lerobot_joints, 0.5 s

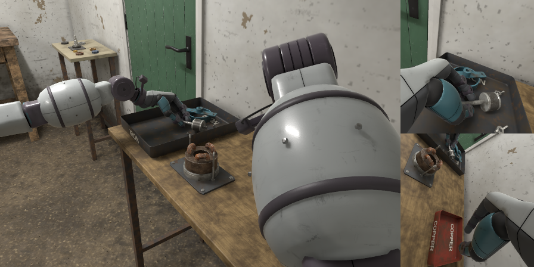R joints 52 51 -35 121 45 -69 -17, 683 -229 209, 42 -28 -86, 55 83 0, 10, tips 21 36 153, 23 79 155, 9 55 93. L joints 29 37 -9 92 48 -42 48, 774 342 29, 32 -65 -69, -89 -45 1, 2, tips 21 -44 153, 35 -70 155, 9 -64 152. Torso joints 520. Camera 194 -507 532, 54 69 -48, 79 -61 1
{"right_j1.pos": 52.0, "right_j2.pos": 51.0, "right_j3.pos": -35.0, "right_j4.pos": 121.4, "right_j5.pos": 45.0, "right_j6.pos": -69.4, "right_j7.pos": -17.1, "right_grip.pos": 9, "right_thumb_x.pos": 21.4, "right_thumb_y.pos": 36.3, "right_thumb_z.pos": 153.1, "right_index_x.pos": 23.2, "right_index_y.pos": 79.4, "right_index_z.pos": 155.1, "right_middle_x.pos": 8.6, "right_middle_y.pos": 54.7, "right_middle_z.pos": 93.1, "left_j1.pos": 28.6, "left_j2.pos": 36.5, "left_j3.pos": -9.3, "left_j4.pos": 92.0, "left_j5.pos": 48.4, "left_j6.pos": -42.1, "left_j7.pos": 47.6, "left_grip.pos": 2, "left_thumb_x.pos": 21.2, "left_thumb_y.pos": -44.2, "left_thumb_z.pos": 152.7, "left_index_x.pos": 34.7, "left_index_y.pos": -69.8, "left_index_z.pos": 155.1, "left_middle_x.pos": 8.8, "left_middle_y.pos": -63.6, "left_middle_z.pos": 152.3, "t1.pos": 520.3}

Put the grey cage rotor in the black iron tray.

{"right_j1.pos": 52.1, "right_j2.pos": 50.9, "right_j3.pos": -35.0, "right_j4.pos": 121.3, "right_j5.pos": 45.0, "right_j6.pos": -69.5, "right_j7.pos": -17.1, "right_grip.pos": 9, "right_thumb_x.pos": 21.4, "right_thumb_y.pos": 36.1, "right_thumb_z.pos": 153.1, "right_index_x.pos": 22.9, "right_index_y.pos": 79.6, "right_index_z.pos": 155.0, "right_middle_x.pos": 8.5, "right_middle_y.pos": 54.3, "right_middle_z.pos": 93.5, "left_j1.pos": 28.7, "left_j2.pos": 36.5, "left_j3.pos": -9.6, "left_j4.pos": 91.9, "left_j5.pos": 47.6, "left_j6.pos": -42.6, "left_j7.pos": 47.7, "left_grip.pos": 18, "left_thumb_x.pos": 21.2, "left_thumb_y.pos": -34.5, "left_thumb_z.pos": 152.7, "left_index_x.pos": 34.9, "left_index_y.pos": -81.1, "left_index_z.pos": 154.2, "left_middle_x.pos": 9.0, "left_middle_y.pos": -78.1, "left_middle_z.pos": 152.9, "t1.pos": 520.0}
